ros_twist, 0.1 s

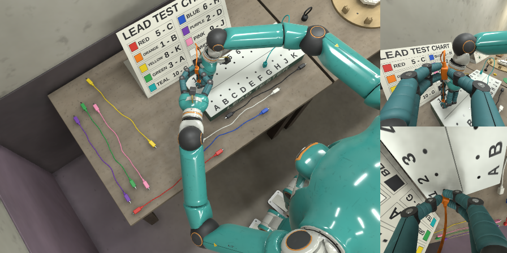R 628 -75 85, 8 25 -96, -83 56 8, 2, tips 0 -10 145, 12 6 145, -12 12 146. L 600 -14 282, 57 -81 -14, -82 -57 0, 8, tips 0 14 144, 12 -12 146, -12 -11 147. Base. Camera 266 413 1351, 21 -24 -95, -77 -63 0

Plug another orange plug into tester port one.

right_twist: {linear: {x: 0.000, y: 0.006, z: -0.020}, angular: {x: 0.00, y: 0.00, z: 0.00}}
right_gripper: {position: 0.000}
right_thumb: {thumb_x: 0.000, thumb_y: 0.000, thumb_z: 0.000}
right_index: {index_x: 0.000, index_y: 0.000, index_z: 0.000}
right_middle: {middle_x: 0.000, middle_y: 0.000, middle_z: 0.000}
left_twist: {linear: {x: 0.000, y: 0.000, z: 0.000}, angular: {x: 0.00, y: 0.00, z: 0.00}}
left_gripper: {position: 0.000}
left_thumb: {thumb_x: 0.000, thumb_y: 0.000, thumb_z: 0.000}
left_index: {index_x: 0.000, index_y: 0.000, index_z: 0.000}
left_middle: {middle_x: 0.000, middle_y: 0.000, middle_z: 0.000}
cmd_vel: {linear: {x: 0.000, y: 0.000}, angular: {z: 0.00}}
